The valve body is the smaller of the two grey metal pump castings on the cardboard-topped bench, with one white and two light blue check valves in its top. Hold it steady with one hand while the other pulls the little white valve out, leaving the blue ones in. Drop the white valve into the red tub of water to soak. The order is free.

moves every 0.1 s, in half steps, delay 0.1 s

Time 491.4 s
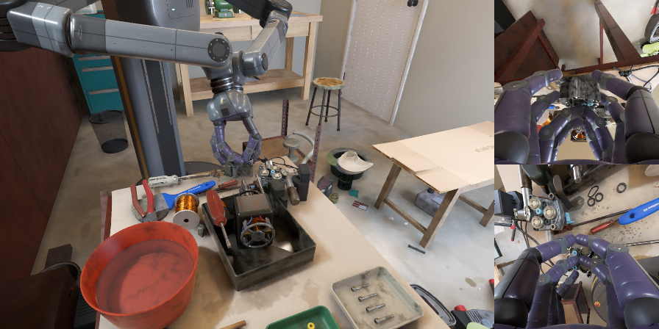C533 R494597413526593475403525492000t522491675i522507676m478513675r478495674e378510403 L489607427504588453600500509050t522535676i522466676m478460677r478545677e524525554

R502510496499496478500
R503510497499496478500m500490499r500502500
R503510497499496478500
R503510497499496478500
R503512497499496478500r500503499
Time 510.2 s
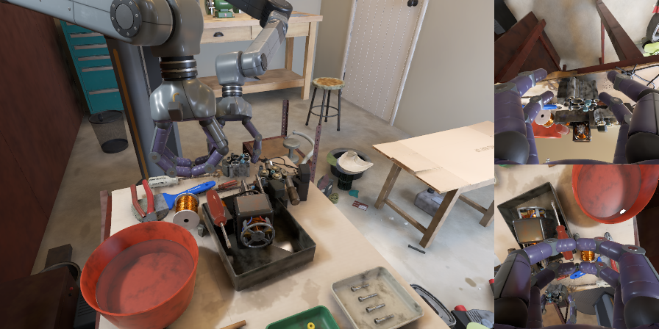C533 R471574357504599484401502490000t522491655i522508656m478513655r478488655e371487403 L488607427503588453600500507103t522561676i522439676m478444676r478555676e524525554

R464502402504500502500 L499492506m500496500
R464504403504500500500 L500482511
R465514406 L500470515
R467528411502500501500 L498460519
R473546432 L498452525
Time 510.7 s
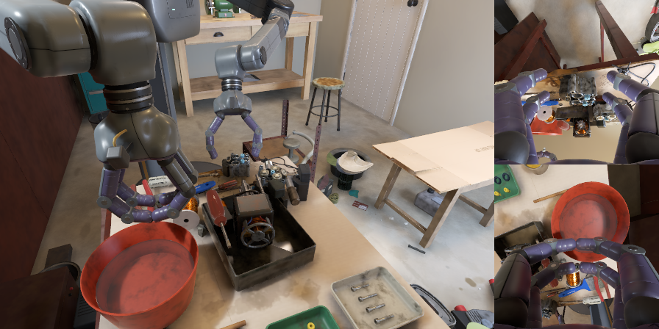C533 R461577330504599488401502490000t522491655i522508656m478513655r478488655e374495402 L488602430504588453600500507102t522561676i522439676m478439676r478561676e525524556

R481560453 L497448527
R488556467 L500452526e518472519
R492546474 L499458523
R495536482 L498468519
R496528489 L499478513
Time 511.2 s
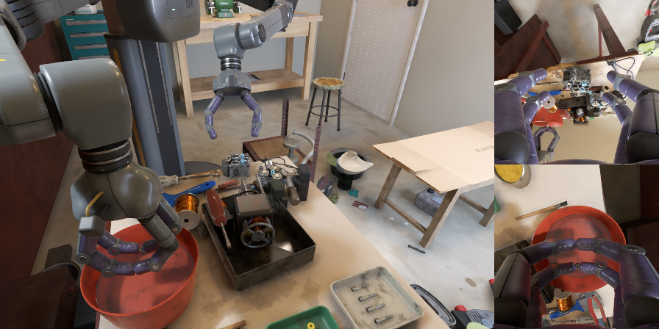C533 R456590319503599489401502490000t522491655i522508656m478513655r478488655e381507401 L487591436504588453600500508102t522561676i522439676m478439676r478561676e530518562

R498514495 L499488506
hold
hold
hold
hold
hold
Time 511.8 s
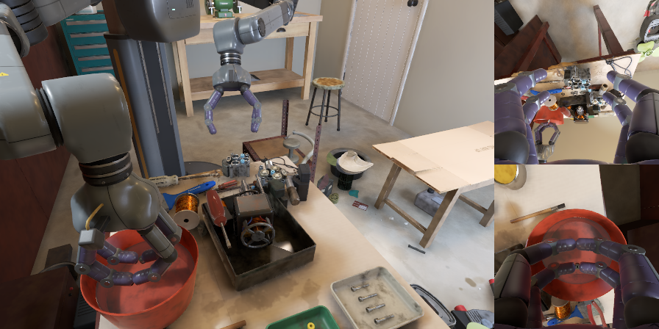C533 R455594318503599488401502490000t522491655i522508656m478513655r478488655e382509402 L487588437504588453600500507102t522561676i522439676m478439676r478561676e531516563

Rt500499500i500501500m500500499r500501500
Rt500491502i500509500m500507500r500493501
Rt500483503i500518501m500514501r500485501
Rt500482500i500520500m500515501r500483500
Rt500488499i500514500r500488500
Rt500495499m500505500
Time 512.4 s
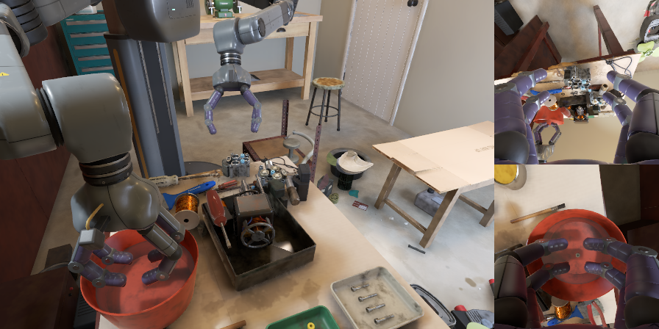C533 R455594318503599488401502490028t522475658i522523656m478524656r478476656e382509402 L487588437503588453600500507102t522561676i522439676m478439676r478561676e531516563

Rt500499499
hold
hold
hold
hold
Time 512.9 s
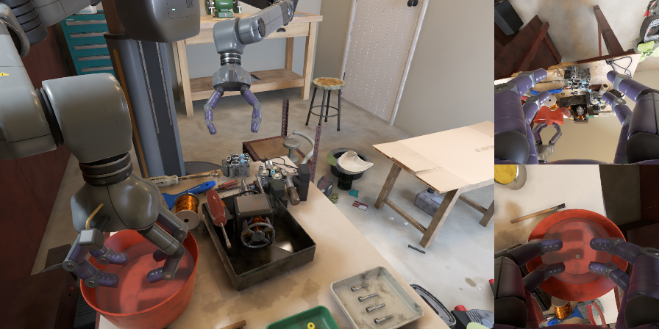C533 R455594318503599488401502490040t522470656i522529656m478529656r478470656e382509402 L487588437503588453600500507102t522561676i522439676m478439676r478561676e531516563

hold
R500490500
R500472500
R500452500
R502438501
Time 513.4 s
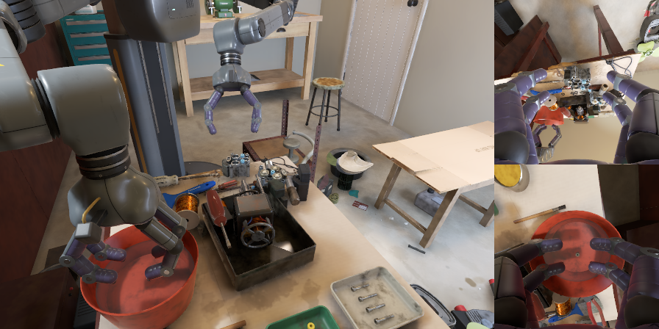C533 R455590318503599488401502490040t522471656i522529656m478529656r478470656e381508401 L487588437503588453600500507102t522561676i522439676m478439676r478561676e531516563

R502426501
R499422502
R499426502
R500436500
R500452500
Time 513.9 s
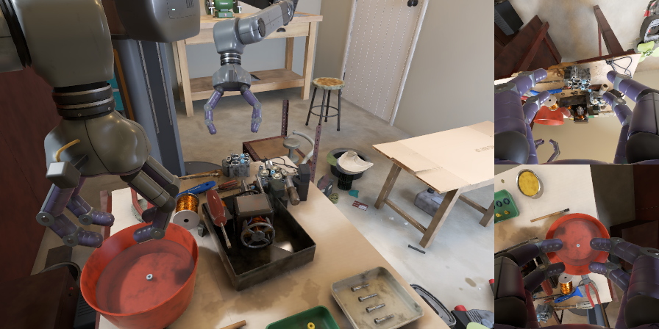C533 R456570318503599488401502490040t522471656i522529656m478529656r478470656e379501401 L487588437503588453600500507102t522561676i522439676m478439676r478561676e531516563

R500466500
R500482500
R500492500
hold
hold
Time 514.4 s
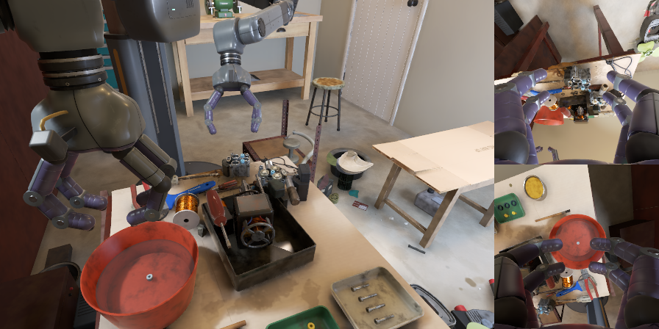C533 R455563318503599488401502490040t522471656i522529656m478529656r478470656e379499401 L487588437503588453600500507102t522561676i522439676m478439676r478561676e531516563

hold
hold
hold
hold
hold
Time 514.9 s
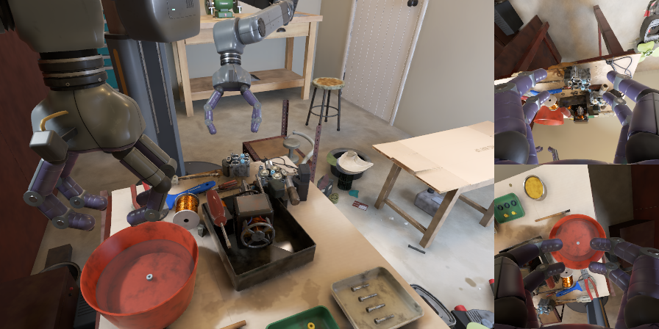C533 R455563318503599488401502490040t522471656i522529656m478529656r478470656e379500401 L487588437503588453600500507102t522561676i522439676m478439676r478561676e531516563

hold
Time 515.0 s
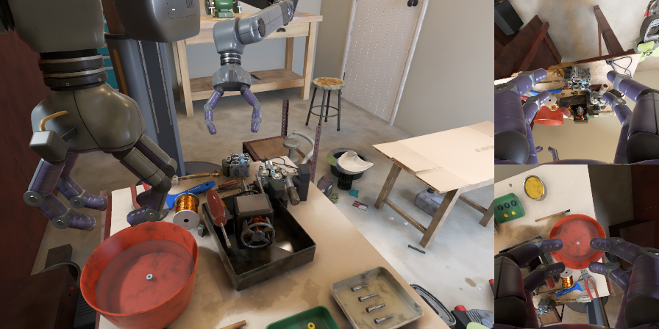C533 R455563318503599488401502490040t522471656i522529656m478529656r478470656e379500401 L487588437503588453600500507102t522561676i522439676m478439676r478561676e531516563

hold
hold
hold
hold
hold
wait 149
done
